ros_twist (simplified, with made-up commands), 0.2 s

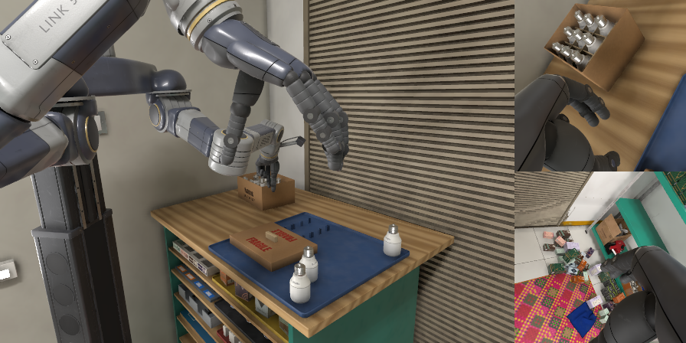R 482 -345 435, 0 0 -100, 100 0 0, 96, tips 15 -12 123, 21 106 124, 4 106 125, -13 107 122, -28 104 102. L 330 437 157, 0 -1 -100, 30 -95 1, 37, tips 15 -21 124, 24 -73 125, 6 -73 125, -10 -40 66, -22 -39 59. Base. Camera 539 -701 510, -22 94 -25, 98 21 -4

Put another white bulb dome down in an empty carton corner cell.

right_twist: {linear: {x: 0.000, y: -0.002, z: 0.000}, angular: {x: 0.00, y: 0.00, z: 0.00}}
right_gripper: {position: 0.096}
right_thumb: {thumb_x: 0.000, thumb_y: 0.000, thumb_z: 0.000}
right_index: {index_x: 0.000, index_y: 0.000, index_z: 0.000}
right_middle: {middle_x: 0.000, middle_y: 0.000, middle_z: 0.000}
right_ring: {ring_x: 0.000, ring_y: 0.000, ring_z: 0.000}
right_little: {little_x: 0.000, little_y: 0.000, little_z: 0.000}
left_twist: {linear: {x: 0.099, y: -0.224, z: -0.002}, angular: {x: 0.05, y: -0.06, z: 0.07}}
left_gripper: {position: 0.037}
left_thumb: {thumb_x: 0.000, thumb_y: 0.000, thumb_z: 0.000}
left_index: {index_x: 0.000, index_y: 0.000, index_z: 0.000}
left_middle: {middle_x: 0.000, middle_y: 0.000, middle_z: 0.000}
left_ring: {ring_x: 0.000, ring_y: 0.000, ring_z: 0.000}
left_little: {little_x: 0.000, little_y: 0.000, little_z: 0.000}
cmd_vel: {linear: {x: 0.000, y: 0.000}, angular: {z: 0.00}}
